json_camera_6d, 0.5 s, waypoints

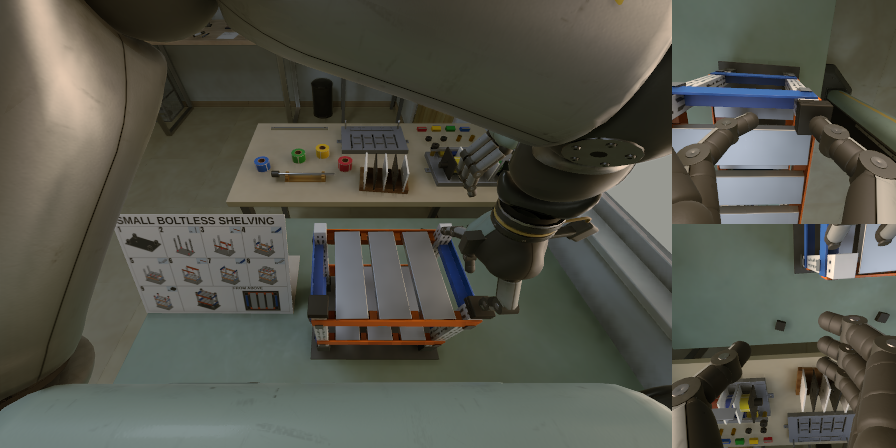R 298 -83 444, 0 62 78, -100 1 -1, 59, tips 0 -39 145, 23 38 147, 0 38 147, -23 38 146. L 230 94 367, 15 65 74, 0 75 -66, 45, tips 0 32 145, 23 -102 129, 0 -30 147, -23 -102 129. Base. Head 0 52. Camera 1418, 0 -62 -79
{"right": {"position": [0.298, -0.083, 0.444], "rotation": [0.016, 0.781, -0.624, -1.000, 0.011, -0.012], "gripper": 0.059, "thumb": [0.000, -0.039, 0.145], "index": [0.023, 0.038, 0.147], "middle": [0.000, 0.038, 0.147], "ring": [-0.023, 0.038, 0.146]}, "left": {"position": [0.230, 0.094, 0.367], "rotation": [0.989, -0.096, -0.115, -0.004, 0.753, -0.657], "gripper": 0.045, "thumb": [0.000, 0.032, 0.145], "index": [0.023, -0.102, 0.129], "middle": [0.000, -0.030, 0.147], "ring": [-0.023, -0.102, 0.129]}, "base": [0.000, 0.000, 0.000], "head": [-0.001, 0.901]}

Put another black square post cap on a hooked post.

{"right": {"position": [0.299, -0.083, 0.443], "rotation": [0.016, 0.781, -0.625, -1.000, 0.011, -0.012], "gripper": 0.059, "thumb": [0.000, -0.039, 0.145], "index": [0.023, 0.038, 0.147], "middle": [0.000, 0.038, 0.147], "ring": [-0.023, 0.038, 0.147]}, "left": {"position": [0.196, 0.073, 0.358], "rotation": [0.982, -0.182, -0.043, 0.111, 0.753, -0.648], "gripper": 0.065, "thumb": [0.000, 0.042, 0.145], "index": [0.023, -0.102, 0.130], "middle": [0.000, -0.040, 0.147], "ring": [-0.023, -0.102, 0.129]}, "base": [0.000, 0.000, 0.000], "head": [-0.002, 0.901]}
